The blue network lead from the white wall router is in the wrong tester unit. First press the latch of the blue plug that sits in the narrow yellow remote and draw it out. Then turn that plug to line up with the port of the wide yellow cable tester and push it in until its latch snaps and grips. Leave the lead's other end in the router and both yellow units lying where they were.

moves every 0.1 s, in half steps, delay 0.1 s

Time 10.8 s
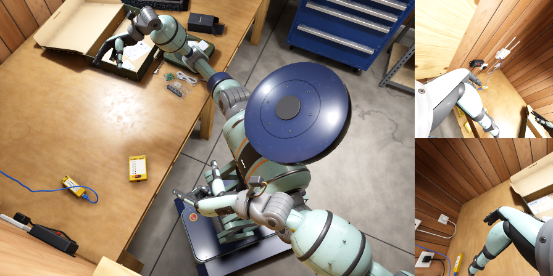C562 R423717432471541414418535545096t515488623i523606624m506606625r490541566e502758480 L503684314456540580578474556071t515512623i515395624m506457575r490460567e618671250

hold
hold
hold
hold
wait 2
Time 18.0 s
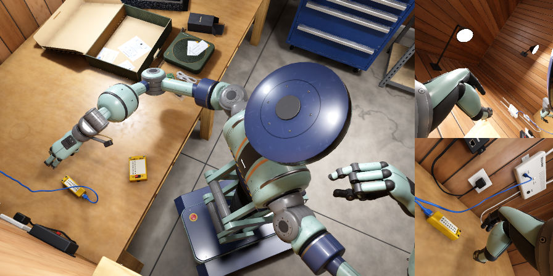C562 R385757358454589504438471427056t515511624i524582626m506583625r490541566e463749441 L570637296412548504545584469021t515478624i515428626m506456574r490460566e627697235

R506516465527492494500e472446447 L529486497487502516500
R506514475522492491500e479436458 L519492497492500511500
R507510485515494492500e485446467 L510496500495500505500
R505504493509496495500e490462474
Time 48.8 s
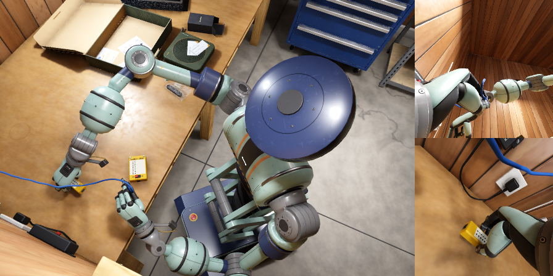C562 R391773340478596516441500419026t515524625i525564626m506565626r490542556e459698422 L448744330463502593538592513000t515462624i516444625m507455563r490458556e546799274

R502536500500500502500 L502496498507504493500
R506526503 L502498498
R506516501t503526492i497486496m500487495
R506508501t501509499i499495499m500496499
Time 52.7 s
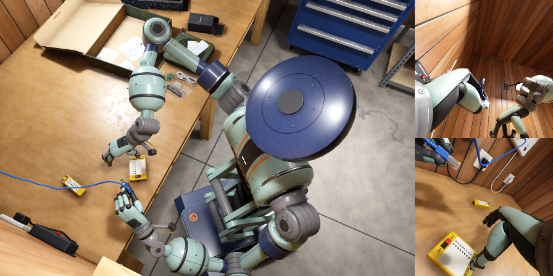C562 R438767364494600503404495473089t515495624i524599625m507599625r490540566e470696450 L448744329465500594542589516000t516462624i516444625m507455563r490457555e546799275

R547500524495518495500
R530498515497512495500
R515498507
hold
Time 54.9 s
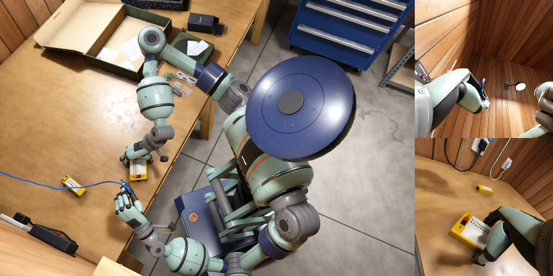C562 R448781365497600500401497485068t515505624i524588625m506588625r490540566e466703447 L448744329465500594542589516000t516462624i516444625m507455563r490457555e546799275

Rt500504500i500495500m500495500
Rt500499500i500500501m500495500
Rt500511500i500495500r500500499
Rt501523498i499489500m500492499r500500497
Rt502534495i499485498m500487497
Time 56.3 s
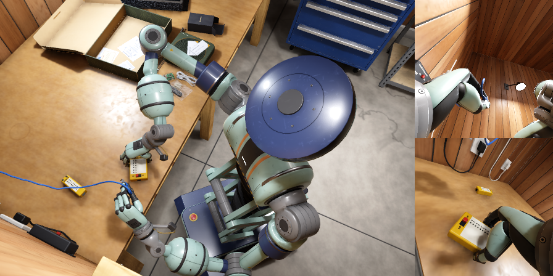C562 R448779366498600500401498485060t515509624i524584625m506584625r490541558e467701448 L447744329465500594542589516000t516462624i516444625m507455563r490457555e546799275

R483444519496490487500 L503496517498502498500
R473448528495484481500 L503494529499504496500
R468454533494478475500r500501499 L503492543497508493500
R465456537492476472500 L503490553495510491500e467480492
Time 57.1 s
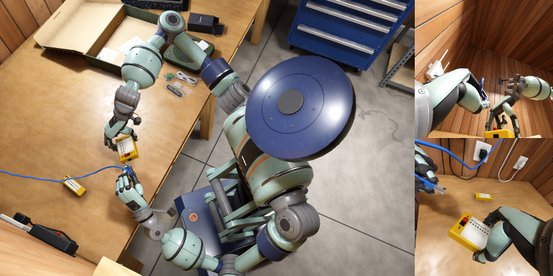C562 R438758376526597495410522462060t515509624i524584625m506584625r490543556e481703467 L448742343473505596550586509000t516462624i516444625m507455563r490457555e540795272

R475462526494478477500 L500494551497508491500
R486468514495482483500 L497498540
R495476503498488489500 L497500528498502498500
R503484496499494494500 L499500518
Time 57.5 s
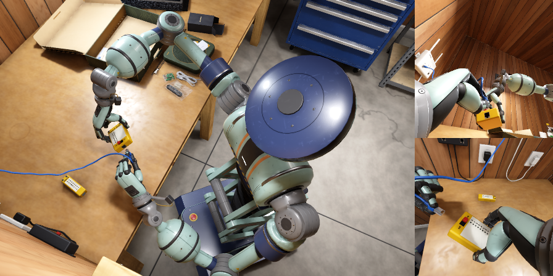C562 R432749382544590495424535446060t515509624i524584625m506584625r490543556e480703466 L448741355480509598556583504000t516462624i516444625m507455563r490457555e534791272

R507490493 L498498510
hold
hold
hold
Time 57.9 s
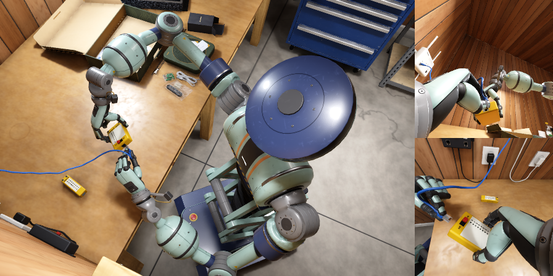C562 R432747381547588496426537444060t515509624i524584625m506584625r490543556e479702464 L447742358480510598556583503000t516462624i516444625m507455563r490457555e532791274

hold
hold
L504496501
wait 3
L502498500497502504500
L498500502497502508500
L497500504494502509500
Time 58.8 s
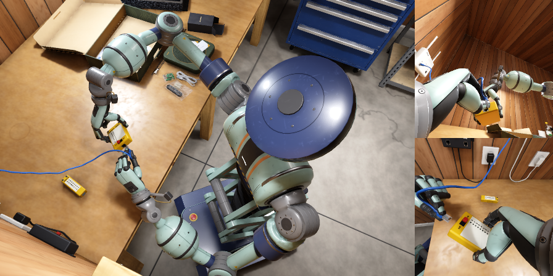C562 R432747381547588496426537444060t515509624i524584625m506584625r490543556e479702464 L447741358481510598555583502000t516462624i516444625m507455563r490457555e532790274

L497502504492502511500
L495500503492502513500t504474488i506528485
L495502505492502511500
L497502506495502507500
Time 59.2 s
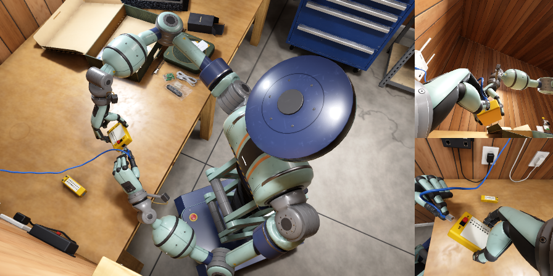C562 R432747381547588496426537444060t515509624i524584625m506584625r490543556e479702464 L445742358481513597548587498000t516462624i516444625m507455563r490457555e531791277

L499500506497500504500
hold
hold
hold
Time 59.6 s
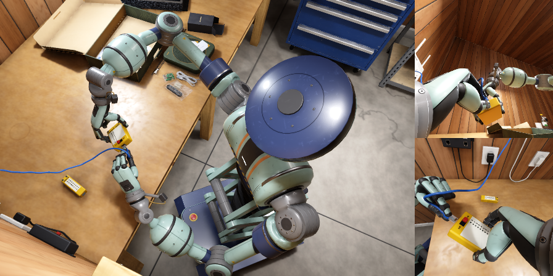C562 R432747381547588496426537444060t515509624i524584625m506584625r490543556e479702464 L444743359482515597545589495000t516462624i516444625m507455563r490457555e530790279

L502498502
L500500502
L499500504
L501500504
L501500504
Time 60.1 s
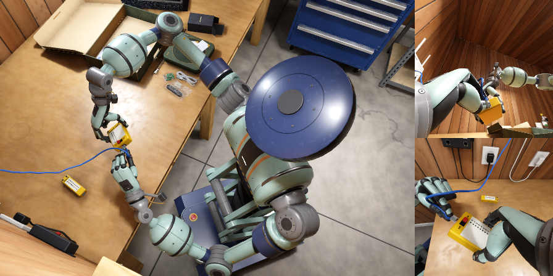C562 R432747381547588496426537444060t515509624i524584625m506584625r490543556e479702464 L444743360481515597545589495000t516462624i516444625m507455563r490457555e529790279

L501500506
L499500508
L498500510
L499500508
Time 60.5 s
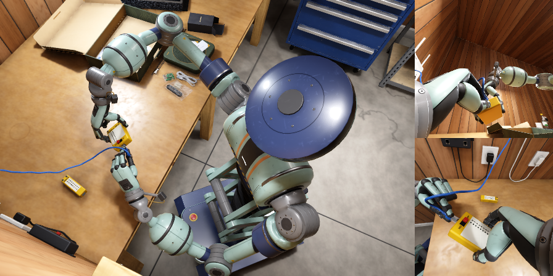C562 R432747381547588497426537444060t515509624i523584625m506584625r490543556e479702464 L443744360481515597545589495000t517462624i516444625m507455563r490457555e529790280

hold
hold
L504500501t501473488
L506498499e492494499
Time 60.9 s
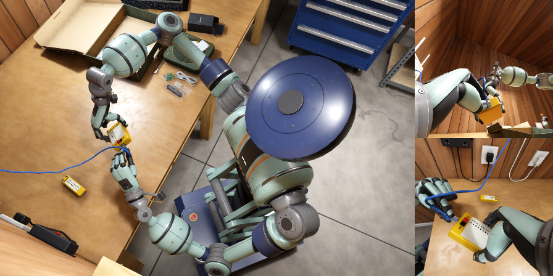C562 R432747381547588497426537444060t514509624i523584625m506584625r490543556e479702464 L443744361481515597545589495000t518462624i516445625m507455563r490457555e529790280

L507496497
L507496495
L507496497
L504496499
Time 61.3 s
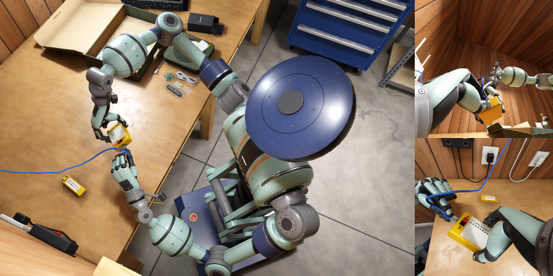C562 R432747381547588496426537444060t515509624i524584625m506584625r490543556e479702464 L444744359481515597546589495000t517463624i516445625m507455563r490457555e529790278

hold
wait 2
L504496501
L506496501
hold
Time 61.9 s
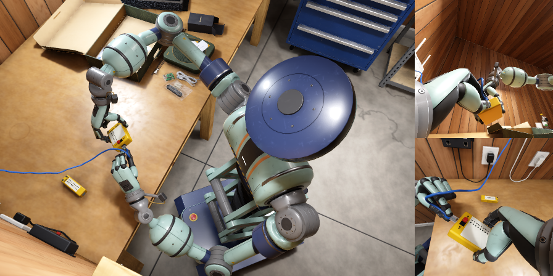C562 R432747381547588496426537444060t515509624i524584625m506584625r490543556e479702464 L444743359481515597546589495000t517463624i516445625m507455563r490457555e529790278

L501498504
L499498508
L501498508
L501500506
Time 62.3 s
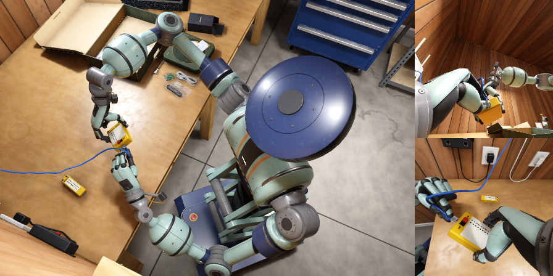C562 R432747381547588496426537444060t515509624i524584625m506584625r490543556e479702464 L444743360481515597545589495000t517463624i516445625m507455563r490457555e529790279

L501500504
hold
hold
L504496499
L507496495
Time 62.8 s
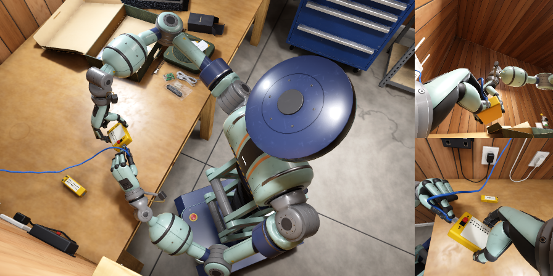C562 R432747381547588496426537444060t515509624i524584625m506584625r490543556e479702464 L443743361481515597546589495000t517463624i516445625m507455563r490457555e529790279

L508494491
L508494491t501473488
L507496495
hold
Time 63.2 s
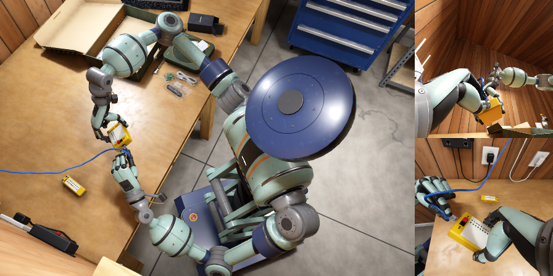C562 R432747381547588496426537444060t515509624i524584625m506584625r490543556e479702464 L444743359481515597546589495000t516463624i516445625m507455563r490457555e529790278

hold
hold
hold
L504498503
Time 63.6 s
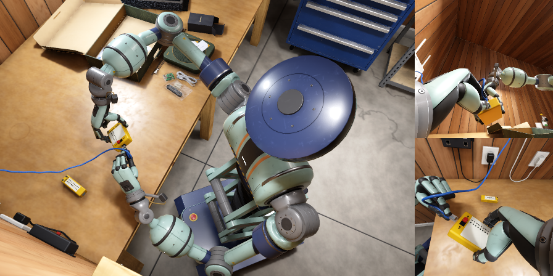C562 R432747381547588496426537444060t515509624i524584625m506584625r490543556e479702464 L444743359481515597546589495000t514462624i516445625m507455563r490457555e530790278

L503498505
L503498505
L503500505t506473488
L501500504
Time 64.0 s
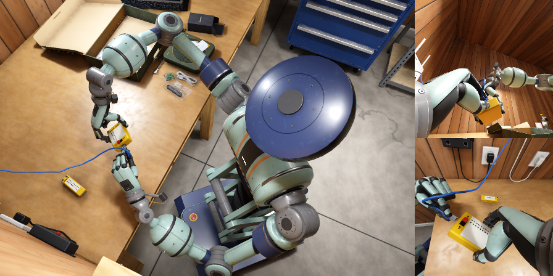C562 R432747381547588496426537444060t515509624i524584625m506584625r490543556e479702464 L444743359481515597545589495000t513462624i516445625m507455563r490457555e529790278

L501500506
L501498508
Rt502531494i498483498m501485496 L500500510
hold
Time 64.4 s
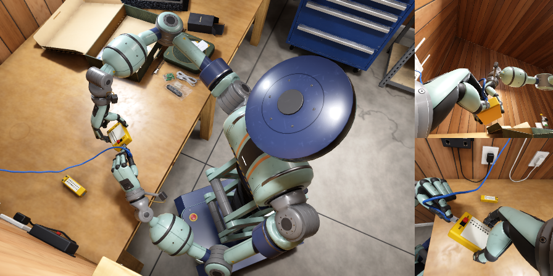C562 R432747381547588496426537444060t514509624i524584625m506584625r490543556e479702464 L444743360481515597545589495000t515463624i516445625m507455563r490457555e529790279

L501500504
hold
hold
L504498501
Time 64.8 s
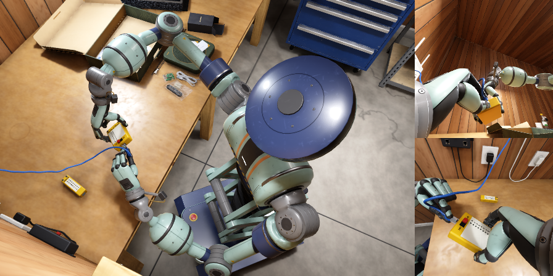C562 R432747381547588496426537444060t513509624i523584625m507584625r490543556e479702464 L444743361481515597545589495000t515463624i516445625m507455563r490457555e529790279

L507496497
Rt505532495 L507496495
L507496495
hold
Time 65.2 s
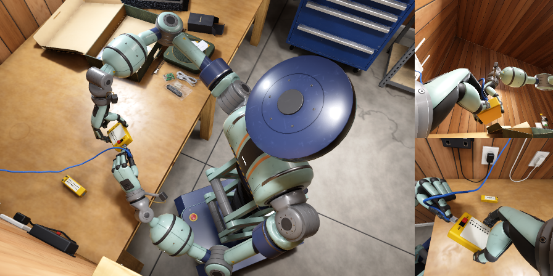C562 R432747381547588496426537444060t515509624i523584625m507584625r490543556e479702464 L444743360481515597546589495000t515463624i516445625m507455563r490457555e529790279

L504498499
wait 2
L502498500500500498500
L502498500501502494500
L502498498503502492500
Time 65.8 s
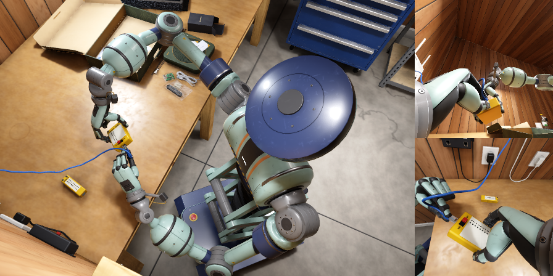C562 R432747381547588496426537444060t515509624i523584625m507584625r490543556e479702464 L445743359482515597546589495000t515463624i516445625m507455563r490457555e530790278

L502500498504502490500
L504500499504502490500
L504498501503502492500
hold
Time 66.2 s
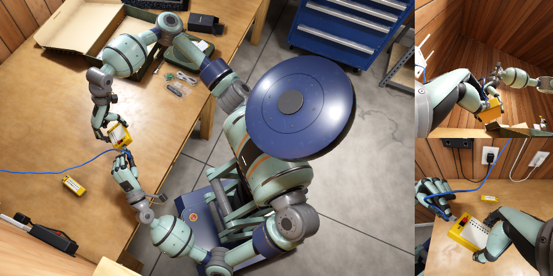C562 R432747381547588496426537444060t515509624i523584625m507584625r490543556e479702464 L445744359484513598552585497000t515463624i516445625m507455563r490457555e530790277

hold
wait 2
L502498502
Lt506473487i506527486
L502500502
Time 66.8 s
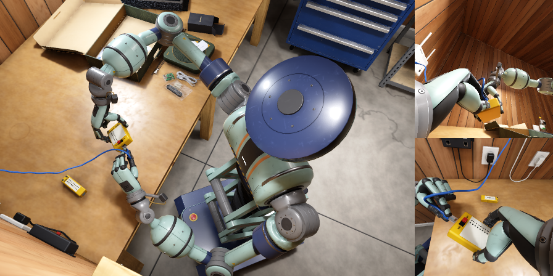C562 R432747381547588496426537444060t515509624i523584625m507584625r490543556e479702464 L445744359485513598553585497000t515463624i516445625m507455563r490457555e530790277

Rm499485497 L501500504
L499500508
L498500510
hold
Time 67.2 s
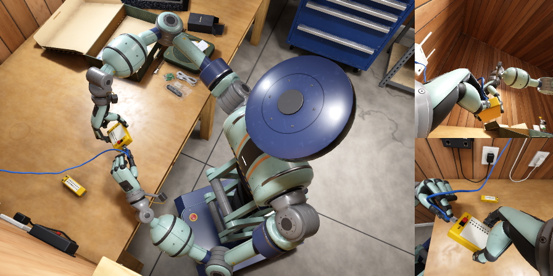C562 R432747381547588496426537444060t515509624i523584625m507584625r490543556e479702464 L444744360485513598553585497000t517463624i516445625m507455563r490457555e530790278

L501498506t502473488
hold
hold
hold
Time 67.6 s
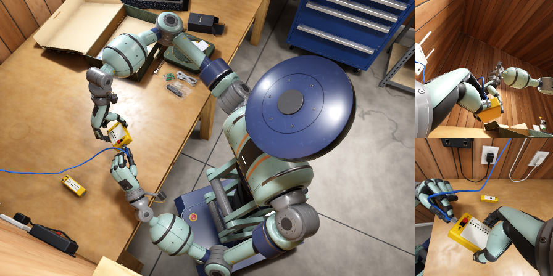C562 R432747381547588497426537444060t514509624i523584625m506584625r490543556e479702464 L443744360485513598553585497000t518462624i516445625m507455563r490457555e529790278

L504500499
L507498495
L509496495
L509494495t501473488
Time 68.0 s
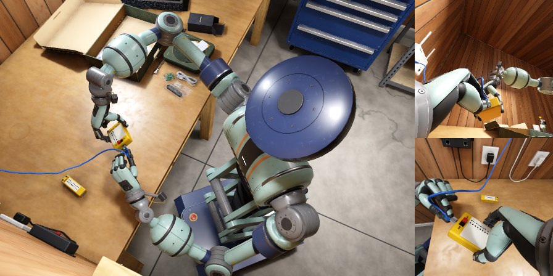C562 R432747381547588496426537444060t515509624i523584625m506584625r490543556e479702464 L444744360485513598553585497000t518463624i516445625m507455563r490457555e530790278

L507496497
hold
hold
L502498500499500504500
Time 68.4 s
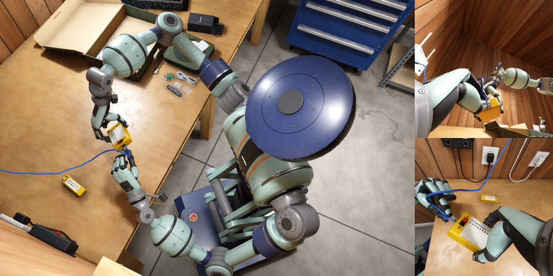C562 R432747381547588496426537444060t515509624i523584625m506584625r490543556e479702464 L444744359485513598553585497000t517463624i516445625m507455563r490457555e530790277

L502498498499500508500
Rt501532494i500483498 L504498501498502510500
L504498501498502512500
L502498500498500514500
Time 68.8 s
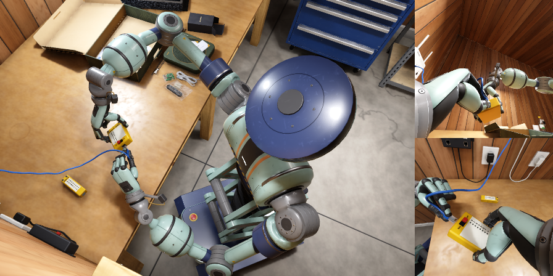C562 R432747381547588496426537444060t515509624i524584625m506584625r490543556e479702464 L444744359485513598548588496000t517463624i516445625m507455563r490457555e530791279

L502498500498500514500e487496516
L502496500498502514500
L502498500498502514500
L504498501498502510500t500473488
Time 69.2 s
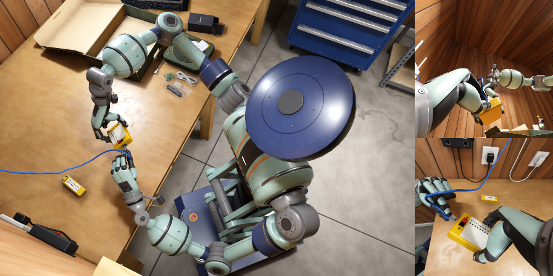C562 R432747381547588496426537444060t514509624i524584625m507584625r490543556e479702464 L444744359484512598539592495000t517463624i516445625m507455563r490457555e529791282

L504498501499502506500
L502498500497500504500
Rt504532494
hold
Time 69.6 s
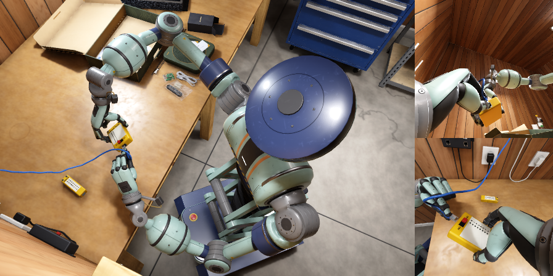C562 R432747381547588496426537444060t514509624i524584625m507584625r490543556e479702464 L444744359484513598535593493000t514463624i516445625m507455563r490457555e528791283

Lt505473488
hold
hold
L504496501501500496500
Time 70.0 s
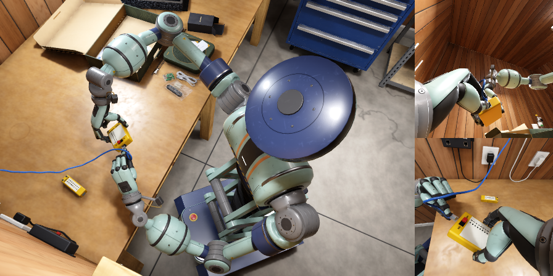C562 R432747381547588496426537444060t515509624i524584625m507584625r490543556e479702464 L444744359484513598535593493000t514463624i516445625m507455563r490457555e528791283

L504496501501498492500
L506498501502498488500
L506498503502498486500
L506496503502498486500
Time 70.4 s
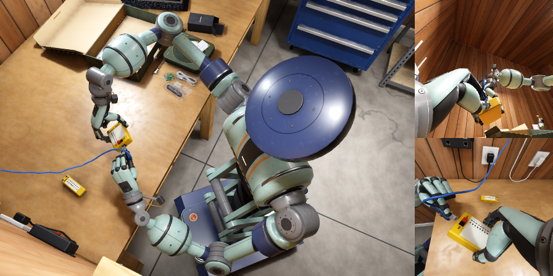C562 R432747381547588496426537444060t515509624i524584625m507584625r490543556e479702464 L444744359484513598540592494000t514463624i516445625m507455563r490457555e529791282

L504496501502498486500
L506498501503498484500
L506498503503498484500
L506496503502498486500t506473488
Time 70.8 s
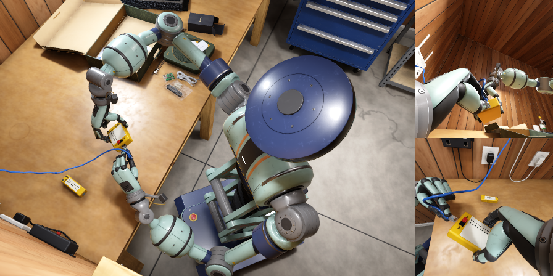C562 R432747381547588496426537444060t515509624i524584625m507584625r490543556e479702464 L445744359484513598551586497000t514463624i516445625m507455563r490457555e530791278

L506496503502498486500
L504496503502498488500
hold
L504498503498500498500
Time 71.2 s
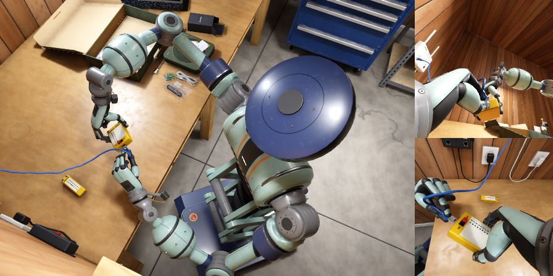C562 R432747381547588496426537444060t515509624i524584625m507584625r490543556e479702464 L445743359484512598559581499000t515463624i516445625m507455563r490457555e530789273

hold
hold
L502498500500500500500
hold
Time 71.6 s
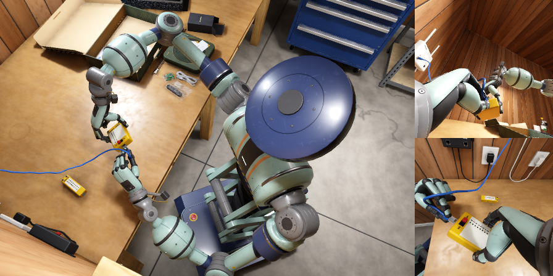C562 R432747381547588496426537444060t515509624i524584625m507584625r490543556e479702464 L445743359484513598560580499000t515463624i516445625m507455563r490457555e530788272

L502500502t506472487
hold
L499498504
L499498506
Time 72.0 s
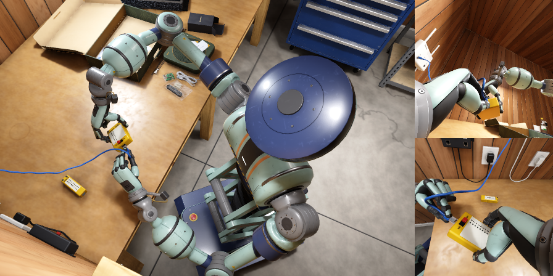C562 R432747381547588496426537444060t515509624i524584625m507584625r490543556e479702464 L445744360484513598560580499000t515463624i516445625m507455563r490457555e530788273

L499500508
L501500508
L501500506
hold
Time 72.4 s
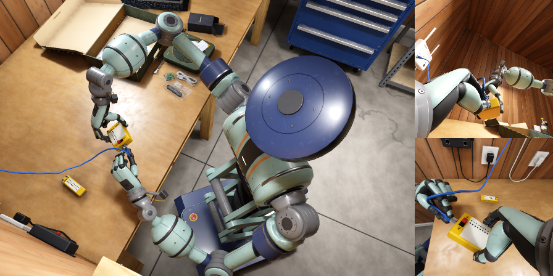C562 R432747381547588497426537444060t514509624i524584625m507584625r490543556e479702464 L444744360484513598560580499000t517463624i516445625m507455563r490457555e529788274

hold
hold
L504498501t502473488
L507496497
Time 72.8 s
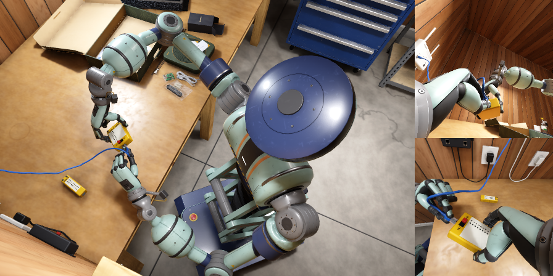C562 R432747381547588497426537444060t514509624i524584625m506584625r490543556e479702464 L444744360484513598560580499000t518463624i516445625m507455563r490457555e529789274

L509496495
L507496495
L505496497
L504496499
